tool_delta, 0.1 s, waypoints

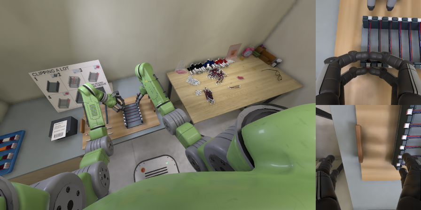R -71 630 448, 0 100 0, -95 0 -32, 126, tips 18 -78 144, 18 78 144, -18 79 144, -18 -79 144. L -254 660 407, 48 86 17, 34 0 -94, 0, tips 18 8 130, 18 -6 130, -18 -9 131, -18 8 131. Base. Camera 717, 0 85 53, 100 0 0

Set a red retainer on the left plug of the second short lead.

R500500500500500501500t500500500i500500500m500500499r500500500 L500500500500501501502t500502500i500497500m500500499r500501499 B500500500
